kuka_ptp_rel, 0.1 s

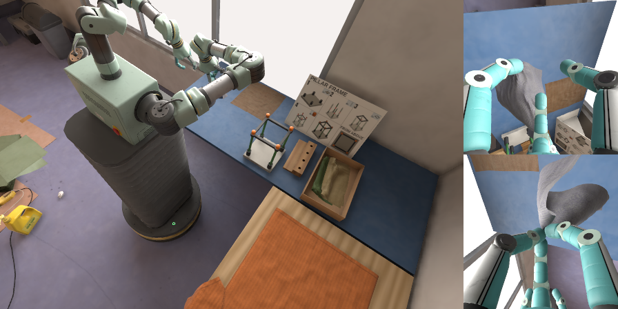R joints 103 23 -101 116 -133 96 96, 499 -55 1040, 37 1 -93, -81 50 -32, 3, tips 0 -1 145, 12 8 144, -11 7 144. L joints 115 30 -118 121 98 -74 -37, 494 110 1031, 36 -5 -93, 83 48 29, 55, tips 0 36 148, 31 -16 149, -30 -17 149. Torso joints 408. Base. Camera -272 -690 1875, 46 27 -85, 61 -79 7

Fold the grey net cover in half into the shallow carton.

R: GRIP(0.5)
L: PTP_REL {A1 -1.89, A2 1.34, A3 0.93, A4 -0.34, A5 -1.02, A6 2.10, A7 -3.37}
L: GRIP(87.4)
